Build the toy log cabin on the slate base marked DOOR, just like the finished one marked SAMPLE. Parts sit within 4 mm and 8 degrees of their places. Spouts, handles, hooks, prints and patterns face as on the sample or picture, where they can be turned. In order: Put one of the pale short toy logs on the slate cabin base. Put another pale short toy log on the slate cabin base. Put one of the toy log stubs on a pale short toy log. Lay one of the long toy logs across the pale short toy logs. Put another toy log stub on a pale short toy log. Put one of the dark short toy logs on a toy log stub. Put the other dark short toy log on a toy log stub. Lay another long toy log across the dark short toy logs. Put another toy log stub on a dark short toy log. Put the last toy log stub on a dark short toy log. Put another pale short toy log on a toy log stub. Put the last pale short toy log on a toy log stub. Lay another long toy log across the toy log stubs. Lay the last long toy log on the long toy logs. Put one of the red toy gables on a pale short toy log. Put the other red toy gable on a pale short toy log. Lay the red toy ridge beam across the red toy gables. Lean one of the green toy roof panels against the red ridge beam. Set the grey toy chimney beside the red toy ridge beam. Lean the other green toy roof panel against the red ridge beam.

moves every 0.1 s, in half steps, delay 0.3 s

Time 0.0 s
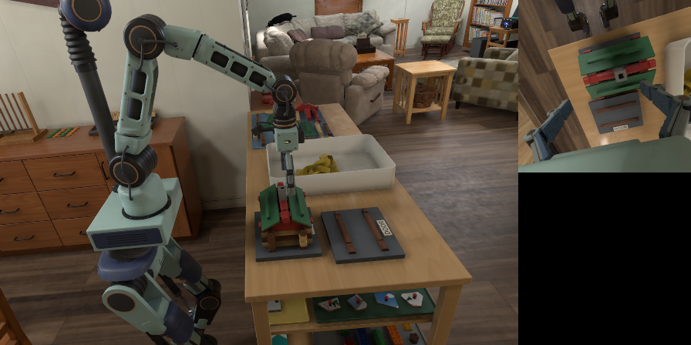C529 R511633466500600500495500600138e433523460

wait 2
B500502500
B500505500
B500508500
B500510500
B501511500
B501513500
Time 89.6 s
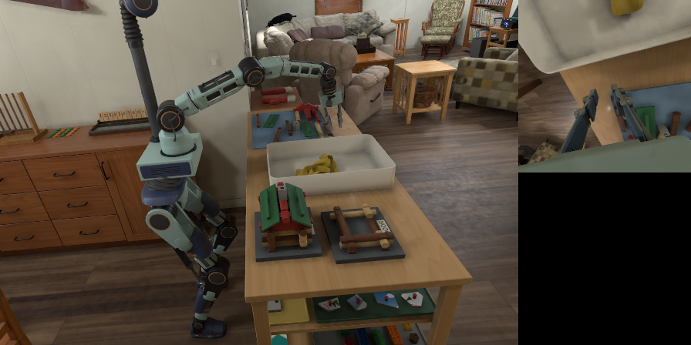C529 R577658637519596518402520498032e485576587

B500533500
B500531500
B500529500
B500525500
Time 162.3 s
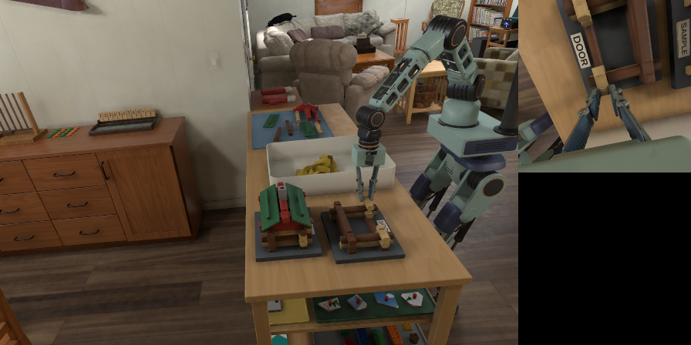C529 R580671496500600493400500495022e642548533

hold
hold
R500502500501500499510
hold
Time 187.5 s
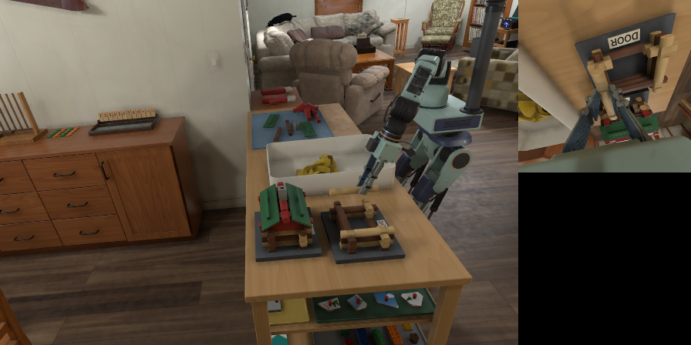C529 R576658489462592498505500400023e648578564

R501498501
hold
hold
R501528501
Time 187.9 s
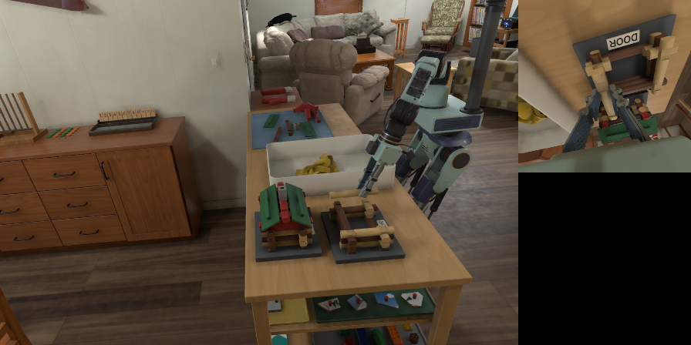C529 R575659488462592497506499400023e648578563

R503552503503502500500
R503548500
R501528499
R500518500
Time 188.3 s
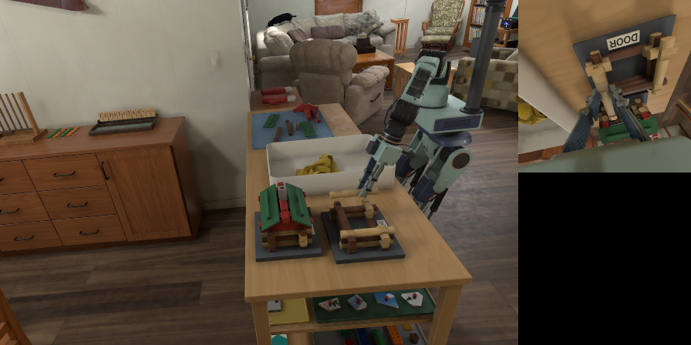C529 R576661489462592497506499400023e648578563

R500518500
R500516500
R500510500
R500504500
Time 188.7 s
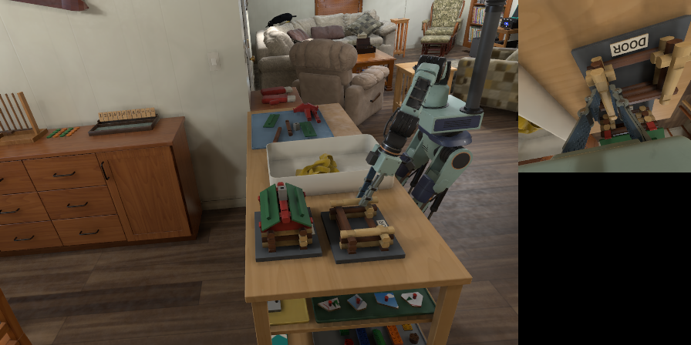C529 R576669489462592499505500400023e648583562

hold
hold
R500502500500500500510
hold
hold
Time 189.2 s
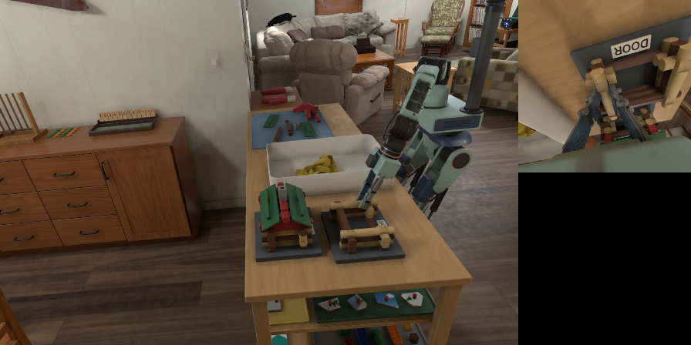C529 R576671489462592499505500400023e648584562

hold
R506488500
R511470500
R517450512500496500500
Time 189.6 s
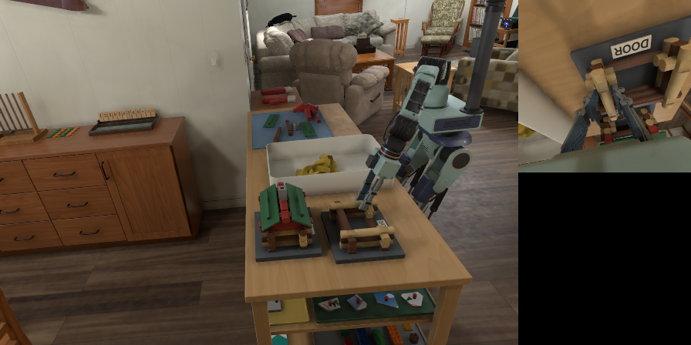C529 R576672489462592499505501400033e648584562

R515434530501492499500
R500438561506488497500
R478462593509484497500
R462482611509480497500
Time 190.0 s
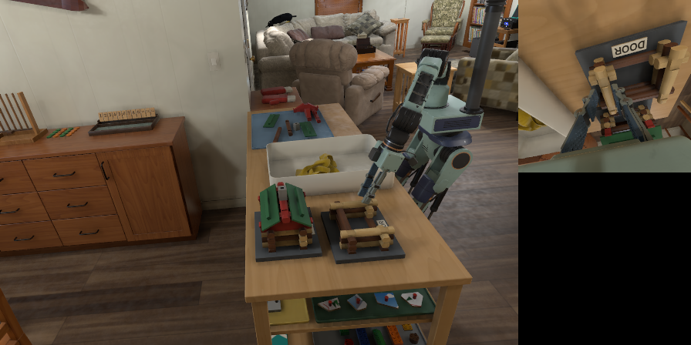C529 R579664491462592498507501400033e650577563

R459490614507480496500
R462496614507480496500
R459500617509480497500
R461502615509480497500
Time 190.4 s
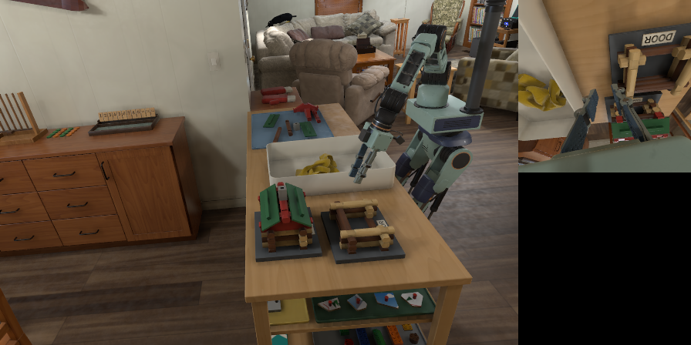C529 R573656511463593497520505402033e650558574

R461502615509480497500
R459502617509480497500
R461502615507480496500
R461504615507480496500
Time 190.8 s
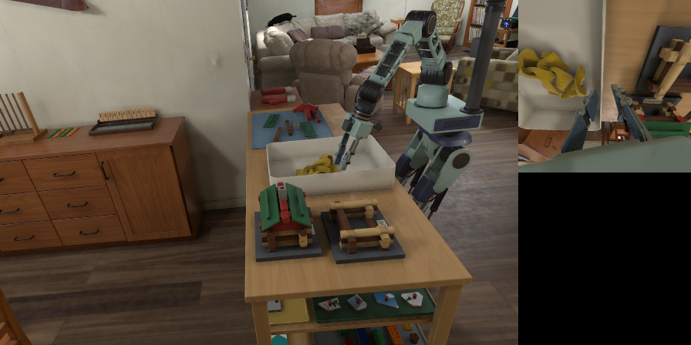C529 R564656536465594497536510407033e644547588

R461504615509480497500
R461504615509480497500
R459502614506480497500
R459502614506480497500
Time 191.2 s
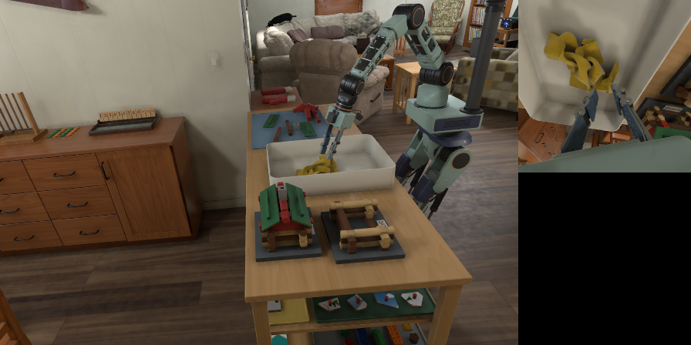C529 R555657561468595496550514414033e638542603

R459502617507478499500
R462504614507478499500
R461504615506480497500
R459504614506480497500
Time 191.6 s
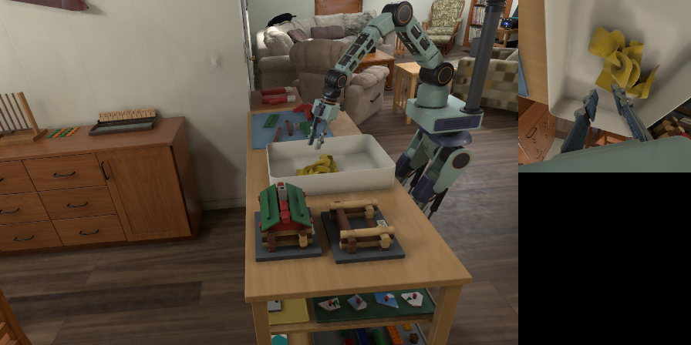C529 R546657586470595496563517424033e633540618

R459504617506478497500
R462510614506478497500
R462516614507478499500
R462522611507480499500
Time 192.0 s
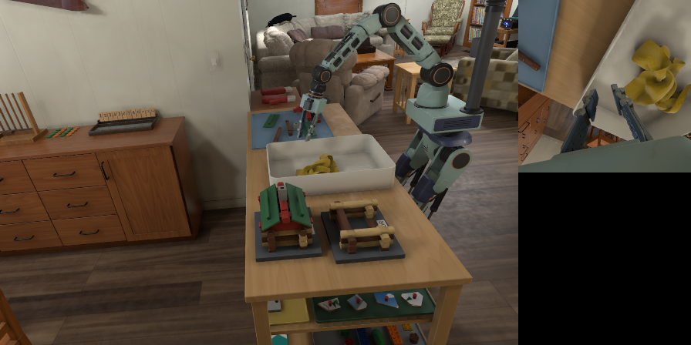C529 R537658611472596496574519436033e627542634

R462526614504480499500
R461530612504478499500
R462530611506478500500
R462530611506478500500
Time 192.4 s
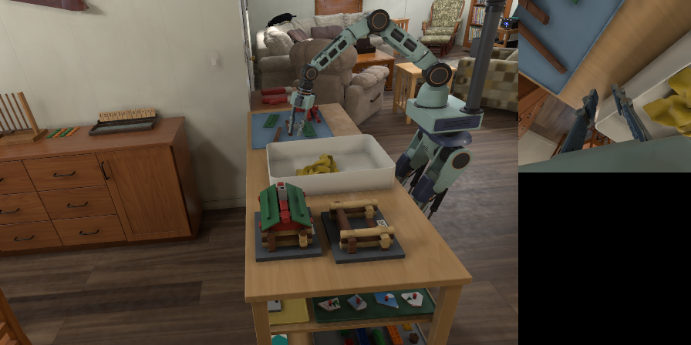C529 R528662635474597495584520450033e622549649

R462530611506480500500
R462530608506480500500
R465530600504480499500
R470530590504482499500
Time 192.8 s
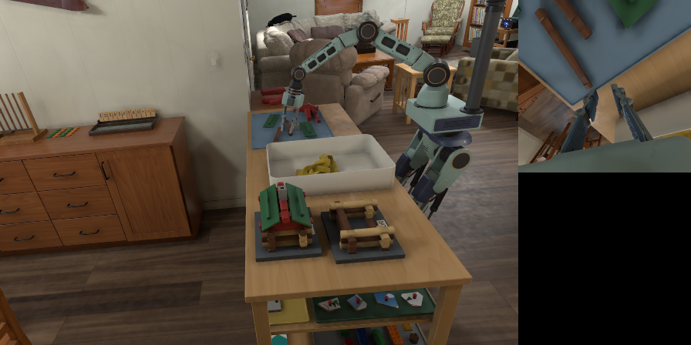C529 R519668660476597494592520465033e616561663

R473530567504486502500
R481524546504490502500
R490518527503494500500
R493510513
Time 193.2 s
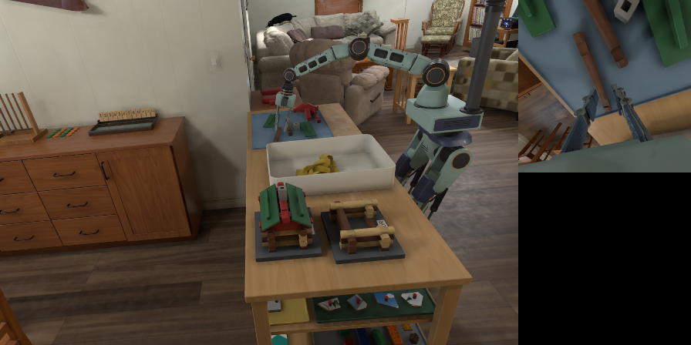C529 R512675681479597494596520479033e611580672

hold
R499500499501500501500
hold
hold
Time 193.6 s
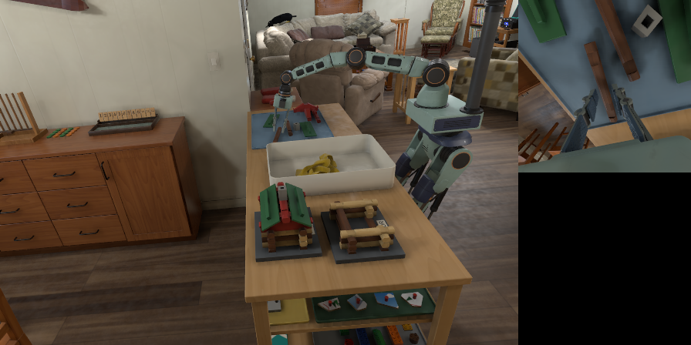C529 R509678686479598494596520483033e608590673

R494512500
R490526496500498500500
R489532494
R492524497
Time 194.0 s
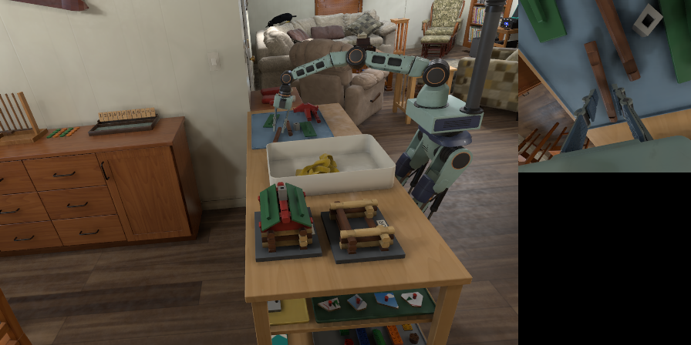C529 R509678686478597494596521483033e609590673

R497514500
R500506500
R500502500
hold
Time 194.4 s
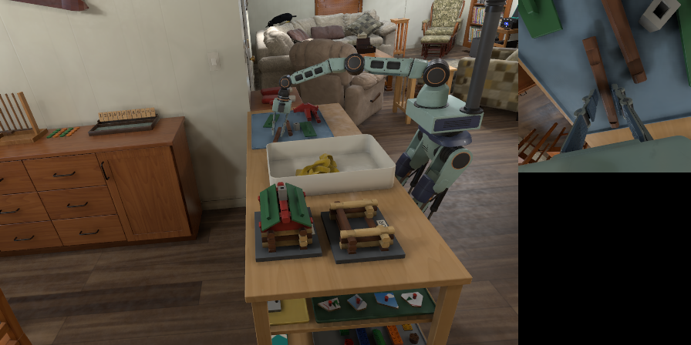C529 R507684685479597494597520484033e607597671

R500500500500500500467
hold
hold
hold
hold
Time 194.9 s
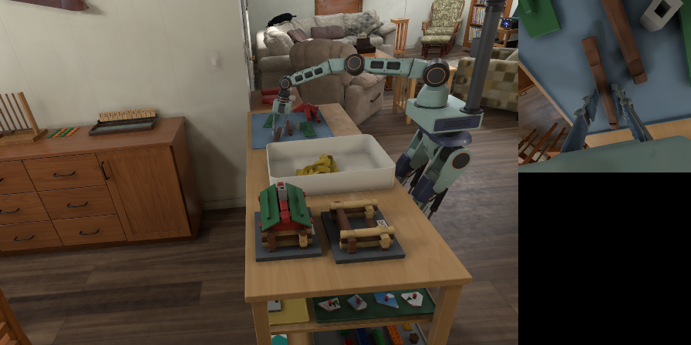C529 R507685685478597494597520484030e606598671

hold
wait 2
R504482493
R510460479
R522446454500498500500
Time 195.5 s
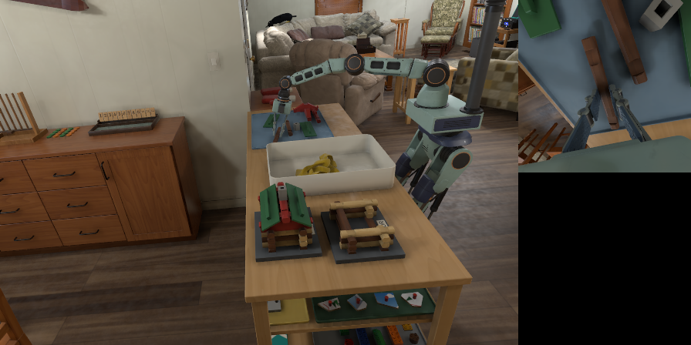C529 R507685685478597494597521484022e607598671

R531444428
R534444409501496499500
R536442396e527410474
R538442392499496499500e529420469
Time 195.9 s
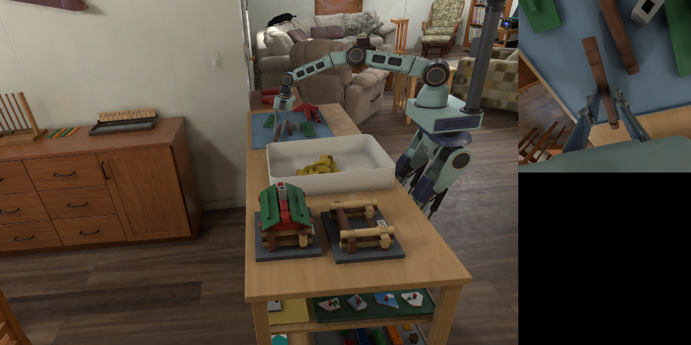C529 R510678680478597494597521485022e609585671

R538444395499496499500
R539454390499496499500
R541464386499496499500
R543480383499496499500
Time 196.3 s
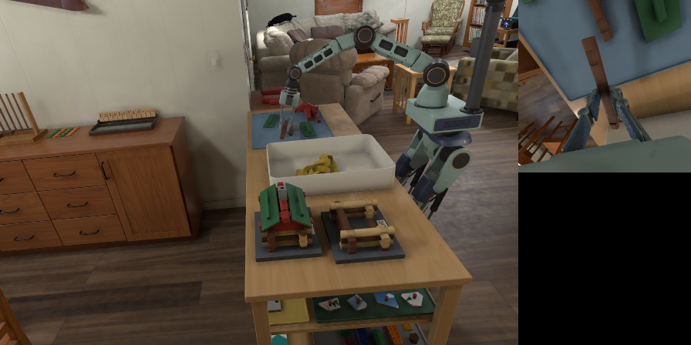C529 R518665658478597495597521487022e615564665

R542492382499496499500
R542500379499496499500
R541500381499496499500
R542500382499496499500
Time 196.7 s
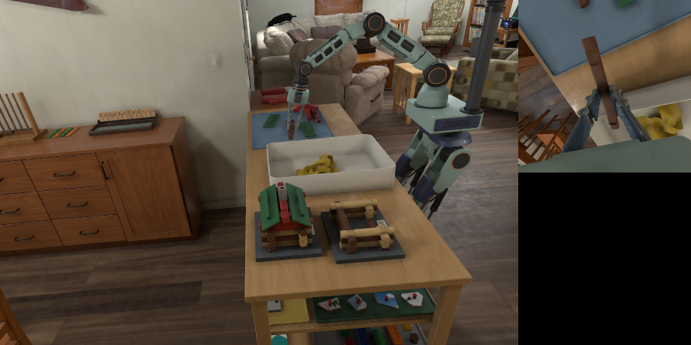C529 R528657634478597494597521490022e621552655

R541500381499496499500
R541502381500496500500
R542502382500496500500
R543500381499496499500
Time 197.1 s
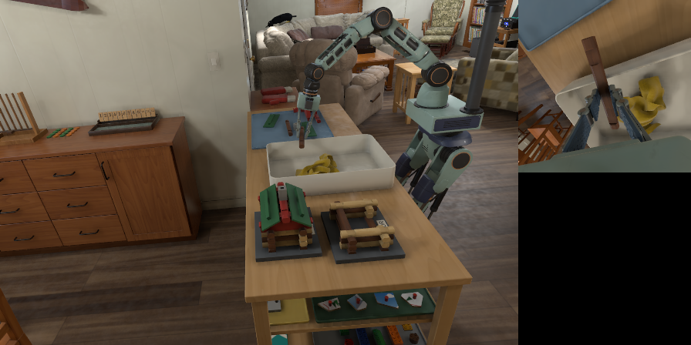C529 R537657608479597493598521492022e623547642

R543498381499496499500
R543500381500494500500
R542502379
R541502381497496500500
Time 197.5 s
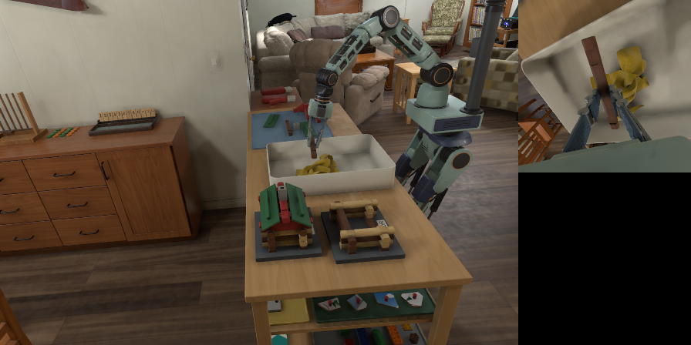C529 R547657582480598492598520495022e625545629

R542500382497496500500
R543500383500496500500
R542500382500496500500
R542500379499496501500
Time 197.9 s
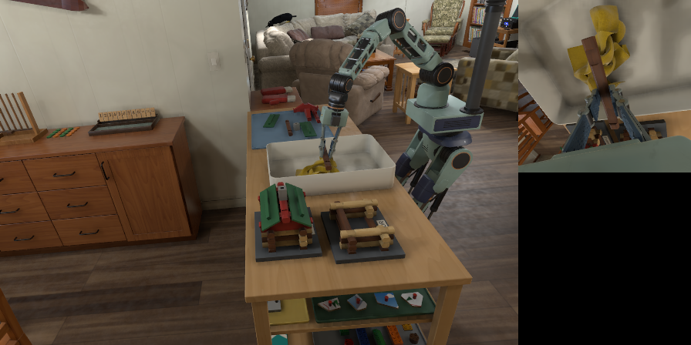C529 R557658556480598491598520499022e627547615

R542502382499496501500
R543502381497496500500
R542504382497496500500
R541508386499496501500
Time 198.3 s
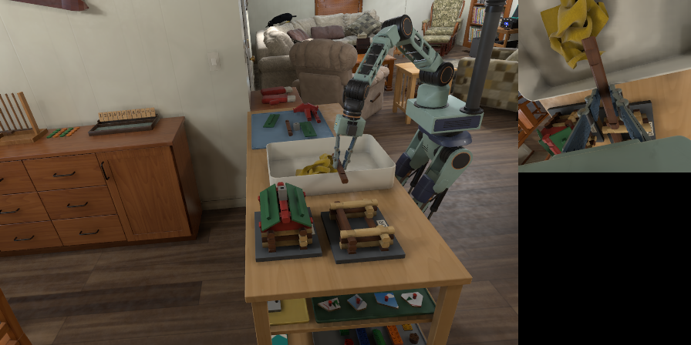C529 R567658530480598491598520501022e629553600

R536514396499496501500
R530516413
R523514434499498501500
R515508458
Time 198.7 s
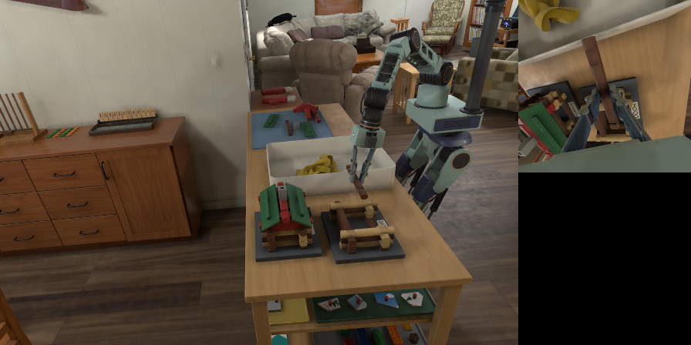C529 R576659505481598490598520504022e632564584

R508504476
R504502490
hold
hold
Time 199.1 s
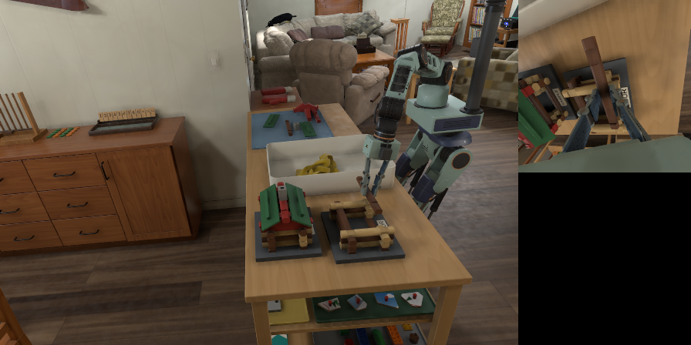C529 R582662490480597490598520505022e636575573

hold
hold
B500505500
B500513500
R500502497501500499500 B500521499
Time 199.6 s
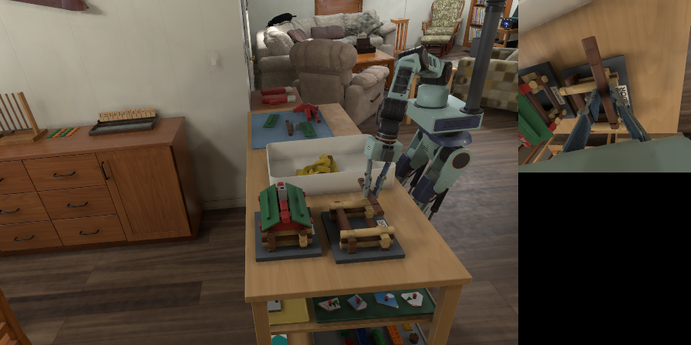C529 R583662489480597489598520505022e637576572

B500526499
R500500500 B500528499
B500526499
B500521499
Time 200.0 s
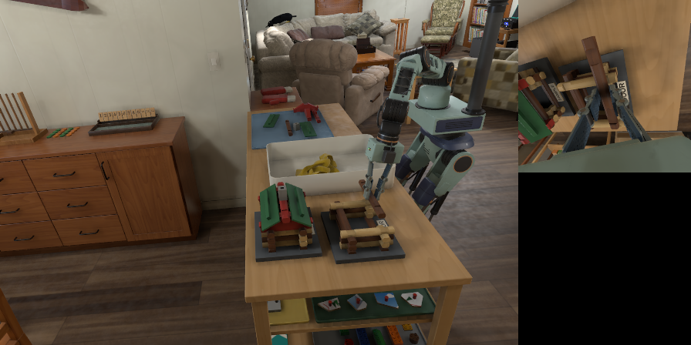C529 R583662484481598489598520505022e637577567

B500514500
hold
hold
hold
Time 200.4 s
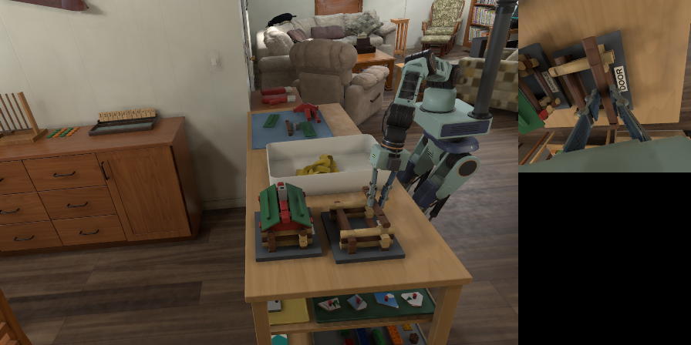C529 R583662473481598490598520505022e637577556

hold
hold
hold
R499502496
